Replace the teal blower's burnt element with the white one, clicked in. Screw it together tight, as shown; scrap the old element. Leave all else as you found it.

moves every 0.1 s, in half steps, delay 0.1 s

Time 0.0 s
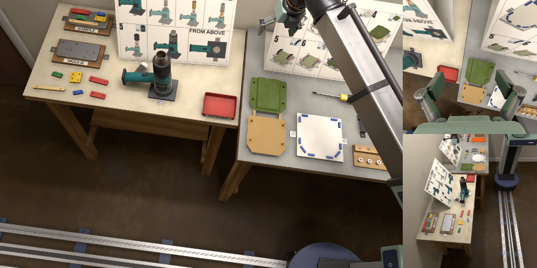C566 R573709428488599510599511511096e590657400

hold
B505500500
B516500500
B532500500
B546500500
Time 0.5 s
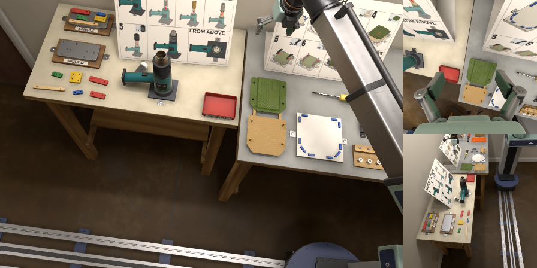C566 R569708429487599510599511511096e588657401

B555500499
B558499499
B556499499
B549500500
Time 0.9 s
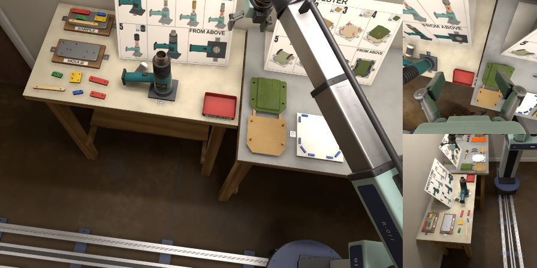C566 R546709432488599510599511510096e567657403

B536501500
B521500500
hold
hold
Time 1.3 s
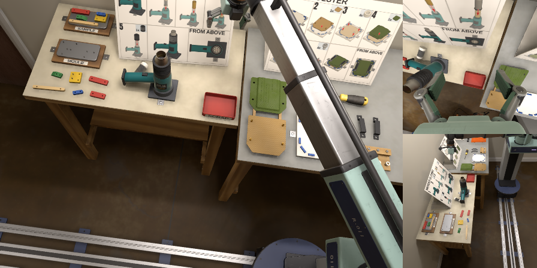C566 R533709433488599510599511510096e551657405

hold
hold
hold
hold
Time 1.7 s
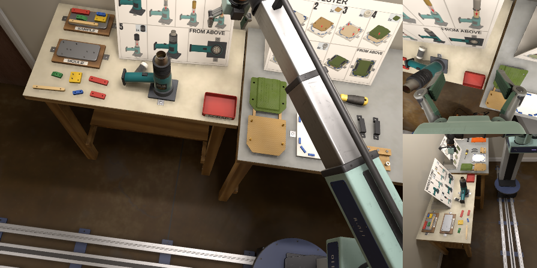C566 R534709433488599510599511510096e551657405

R489500492498508500500
R475500483496522503500
R462498473492554503500
R455496466489586506500
R456498466485614508500
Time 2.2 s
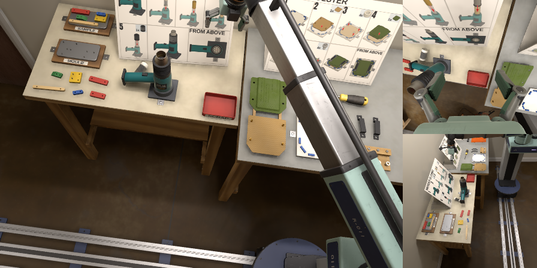C566 R531708431488599510599512500096e548657404

R463498467485628508500
R467498469483634509500
R467498471483636509500
R470498472485638508500
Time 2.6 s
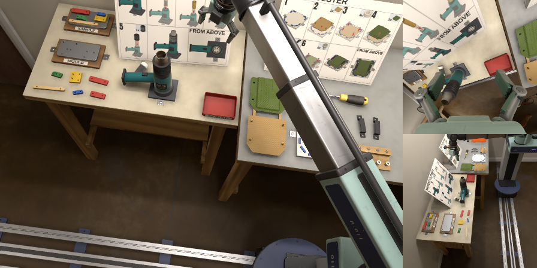C566 R524708426490599509578514439096e542656399

R470500472485640508500
R468498473485640508500
R466498473487640508500
R466498475487638508500
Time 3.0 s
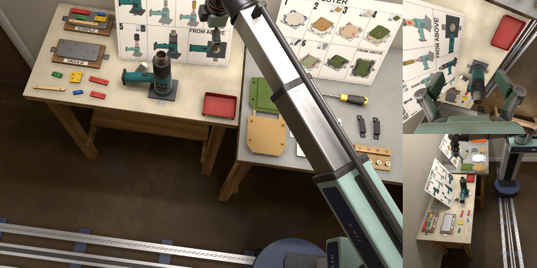C566 R519708422492599508513509401096e536656396

R466498477487638506500
R464498477487638506500
R465498481489640506500
R463498481489640506500
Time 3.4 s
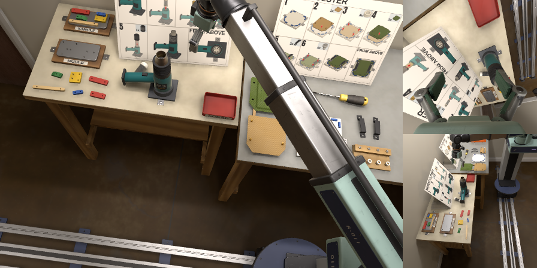C566 R514707418494600506442501419096e531655393

R461500484491640505500
R461500486491638505500
R461500486490638503500
R462498488490638503500
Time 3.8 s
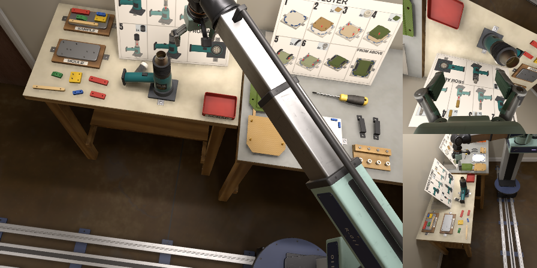C566 R508707415495600505402496482096e524655392

R460498488490640503500
R458498490492640503500
R460498492494640503500
R458498492494640501500
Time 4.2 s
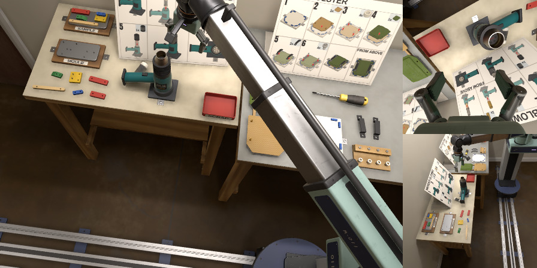C566 R501707413497600503422496563096e516655391

R458498492494640501500
R458498492494640501500
R458498492494638501500
R452498491496636499500
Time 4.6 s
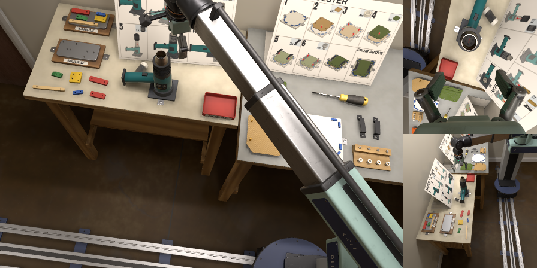C566 R495707412498600502478498598096e511654391

R446498488496626499500
R445498486498600498500
R451498485498568500500
R468498489500536500500
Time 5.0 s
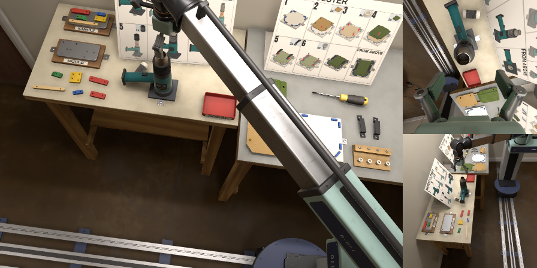C566 R487706410500600500546500589096e503654391

R483500492500516500500
R493500497
hold
hold
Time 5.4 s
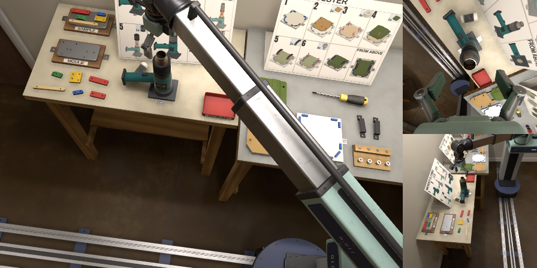C566 R483706409500600500560500580096e499654390

hold
R500514500500500500484
R500532500
R502566498
R502590498
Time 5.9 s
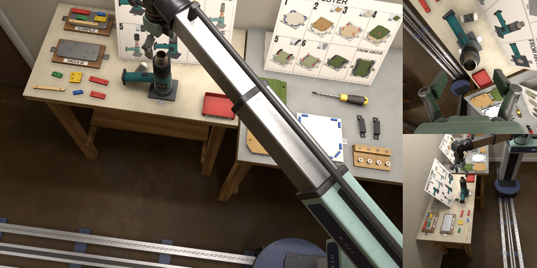C566 R483708409500600500560500580081e499655390

R502600498
R502594498
R502582500
R502570500
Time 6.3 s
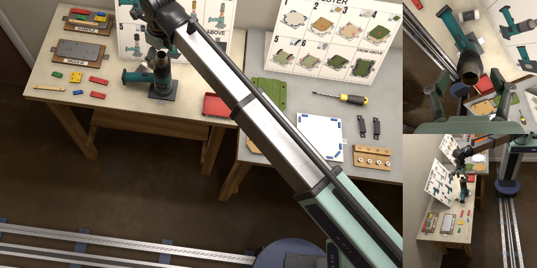C566 R483722408500600500560500580080e499668390

R500550500
R500528500
hold
R500504500
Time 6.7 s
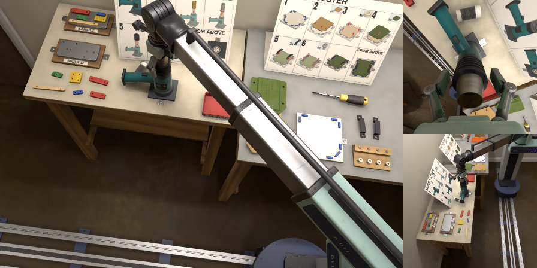C566 R483731408500600500560500580080e499676389

hold
hold
hold
R500500500500500500460
R500500500500500500460
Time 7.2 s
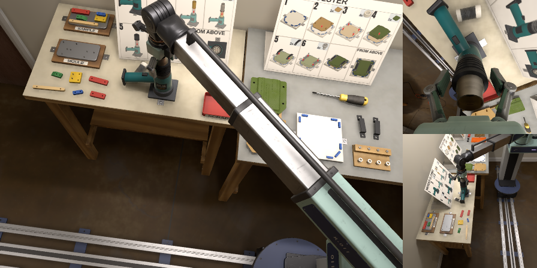C566 R483732408500600500560500580080e499677389

R500500500500500500460
R500500500500500500460
R500500500500500500460
R500500500500500500490
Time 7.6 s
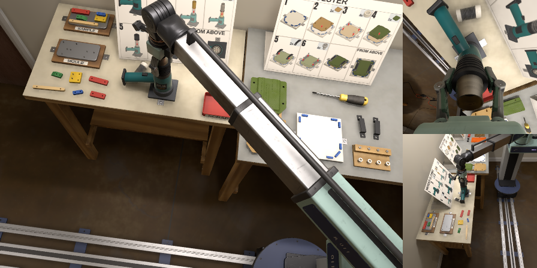C566 R483732408500600500560500580057e499677389

R500500500500492500490
R500500500500450500490
R500500500500402500500
R500500500500362500500
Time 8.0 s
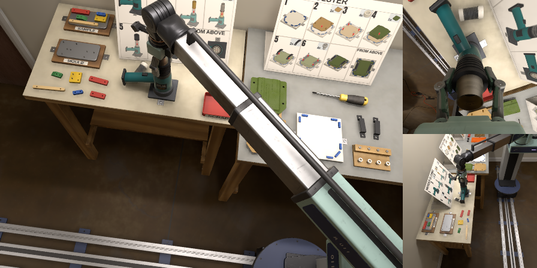C566 R483732408500600500549500587057e499676389

R500500500500344500500
R500502498500338500500
R500502498500336500500
R500502498500336500500
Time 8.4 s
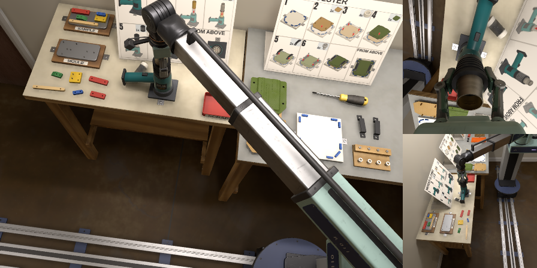C566 R483732409500600500469500595057e500676390

R500502498500336500500
R500502498500336500500
R500502498500334500500
R500502498500334500500
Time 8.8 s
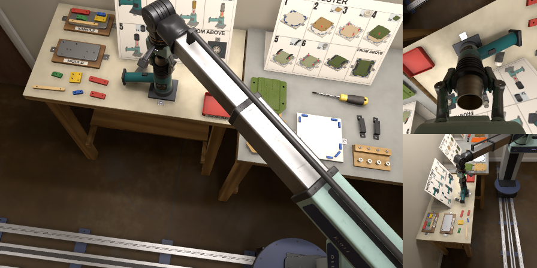C566 R483732409500600500403500524057e499676390

R500502498500334500500
R501502496500336500500
R501502496500336500500
R502502498500336500500
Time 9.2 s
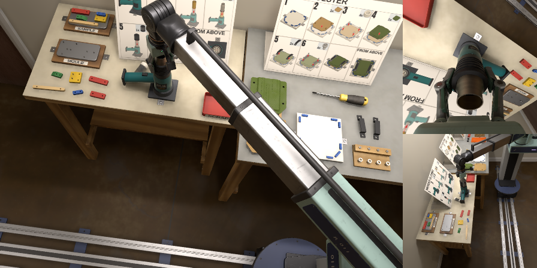C566 R483732409500600500414500448057e499676390

R502502498500336500500
R502502498500334498500
R502502498500334498500
R502504498500334500500
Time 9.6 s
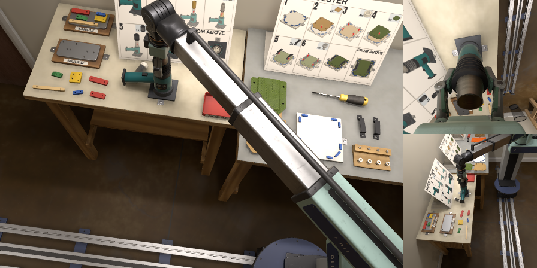C566 R483731409500600500487500401057e499676390

R502504498500336500500
R502504498500336500500
R502504500500336500500
R502504500500336500500
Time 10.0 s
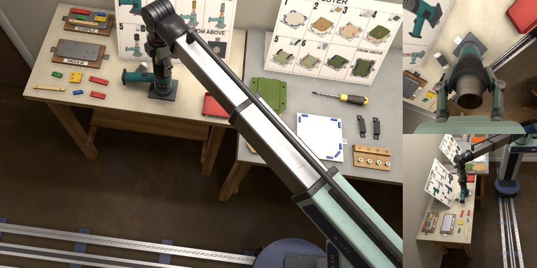C566 R483731408500600500570500428057e499676390

R502504500500336500500
R502504500500336500500
R502504500500342500500
R500504500500384500500
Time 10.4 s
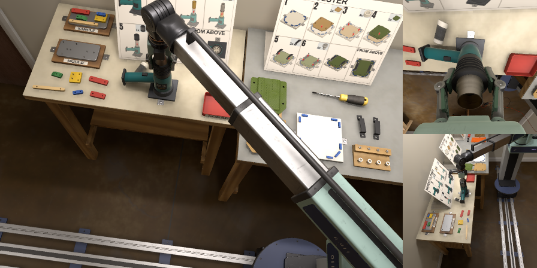C566 R483731408500600500600500510057e499676390

hold
hold
hold
hold
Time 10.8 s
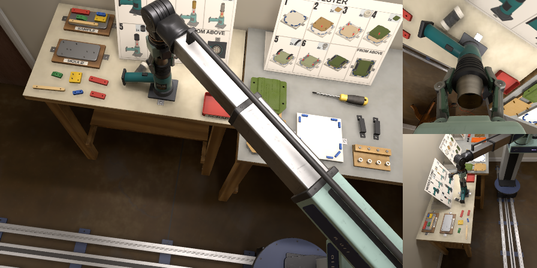C566 R483731408500600500588500547057e499676390

hold
R500504500500500500512
R500504500500510500500
R500504500500552500500
R500504500500600500500
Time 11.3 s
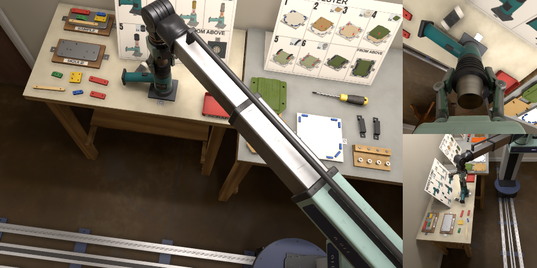C566 R483732408500600500589500546066e499676390

R500500500500638500500
R500500500500656500500
R500500500500662500500
R500500500502664500500
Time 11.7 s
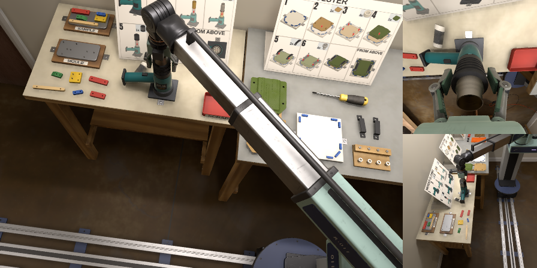C566 R483732408500600500597500476069e499677390

R500500500500664500500
R500500500500664500500
R500500500500664500500
R500500500500664500500
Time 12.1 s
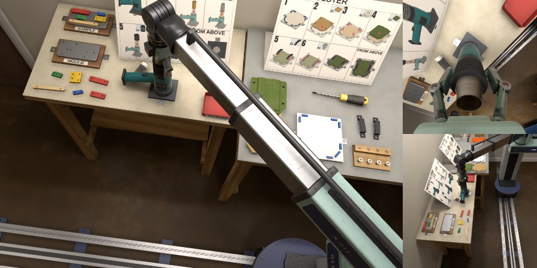C566 R483732408500600500542500409069e499677390

R500500500500664500500
R500500500500664500500
R500500500500664500500
R500500500500664500500
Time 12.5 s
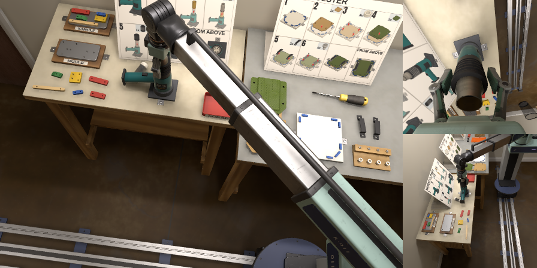C566 R483732408500600500455500411069e500677389

R500500500500664500500
R500500500500664500500
R500500500500664500500
R500500500500664500500
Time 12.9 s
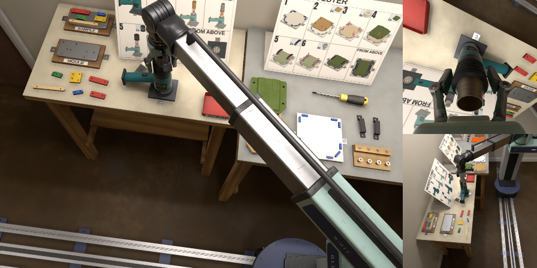C566 R483732408500600500402500479069e499677389

R500500500500664500500
R500500500500664500500
R500500500500664500500
R500500500500664500500
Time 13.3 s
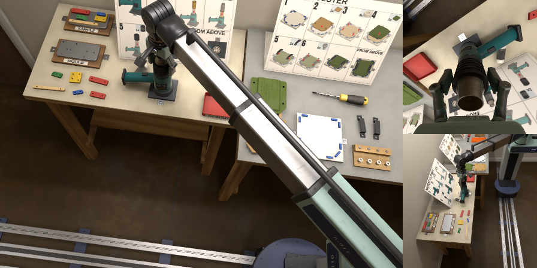C566 R483732408500600500423500564069e499676389

R500500500500664502500
R500500500500664500500
R500500500500666500500
R500500500500656500500
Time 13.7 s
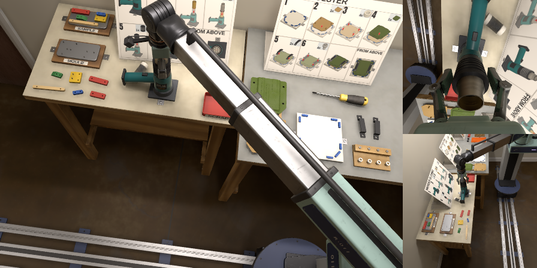C566 R483732408500600500502500600069e499676389

R500500500500614500500
R500500500500566500500
hold
hold
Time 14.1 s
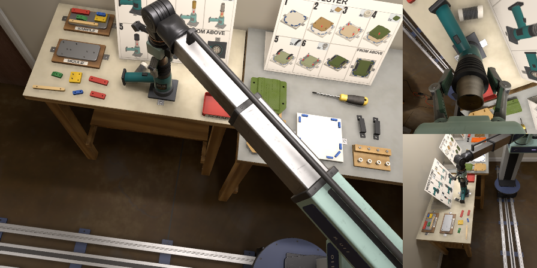C566 R483732408500600500558500581069e499676390

hold
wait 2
R500500500500498500460
R500500500500490500460
R500500500500448500460
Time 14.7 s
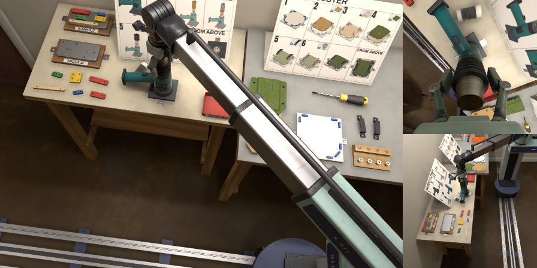C566 R483732408500600500560500580069e499676390

R500500500500400500460
R500502500500362500490
R500502500500344500490
R500502498500338500490
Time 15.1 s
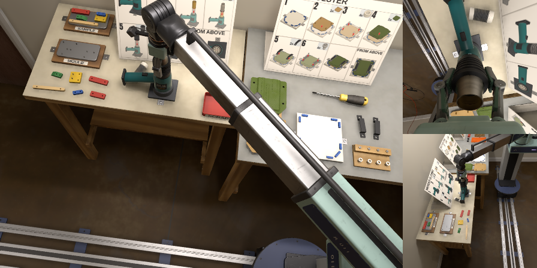C566 R483732409500600500522500597057e499676390

R500502498500336500500
R500502498500336500500
R500502498500336500500
R500502498500336500500
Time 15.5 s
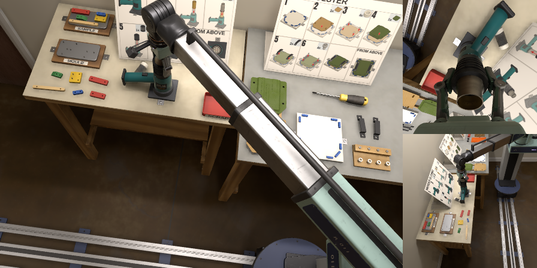C566 R483732409500600500439500579057e499676390

R500502498500336500500
R500502498500336500500
R500502498500336500500
R502502498500336500500
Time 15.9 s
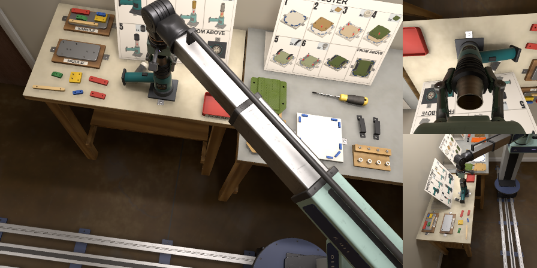C566 R483732409500600500400500501057e499676390

R502502498500336500500
R502502498500336500500
R502504498500334498500
R502504498500334498500
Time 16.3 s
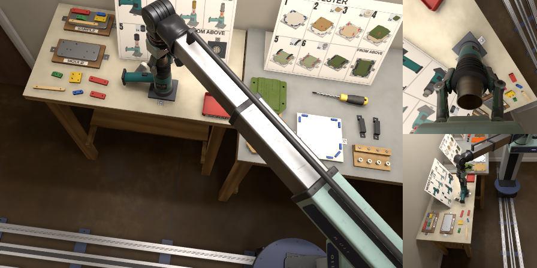C566 R483731409500600500436500423057e499676390

R502504498500336498500
R502504498500336498500
R502504498500336500500
R502504498500336500500
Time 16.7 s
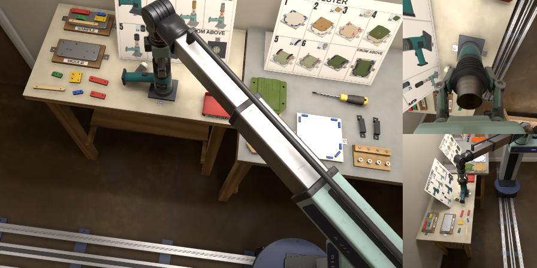C566 R483731409500600500521500402057e499676390

R502504500500336500500
R502504500500336500500
R502504500500334500500
R502504500500334500500
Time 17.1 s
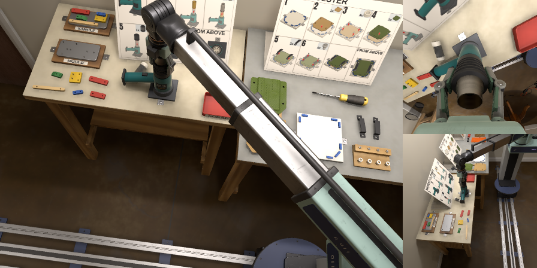C566 R483731408500600500590500456057e499676390

R502504500500344500500
R500504500500386500500
R500504500500434500500
hold
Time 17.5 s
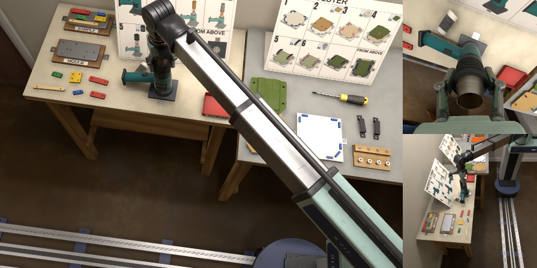C566 R483731408500600500593500537057e499676390

hold
hold
hold
R500504500500502500512
